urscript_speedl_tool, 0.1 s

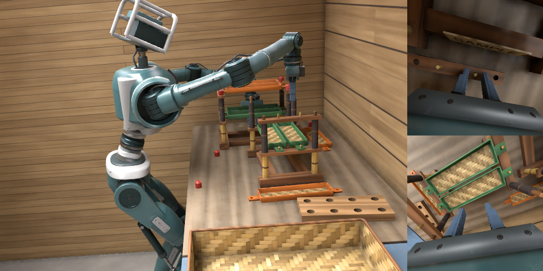R 313 392 1581, 0 100 0, 20 0 98, 44. L 207 645 2077, 0 96 -30, -100 0 0, 28. Base. Camera 1478, -2 31 95, 100 8 0

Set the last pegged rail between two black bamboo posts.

speedl(in_tool([0.000, 0.000, 0.000, 0.00, 0.00, 0.00]), a=5) # right
rq_move(153) # right
speedl(in_tool([-0.004, 0.000, 0.005, 0.00, 0.00, 0.00]), a=5) # left
rq_move(190) # left
set_base([0.000, 0.000, 0.00])
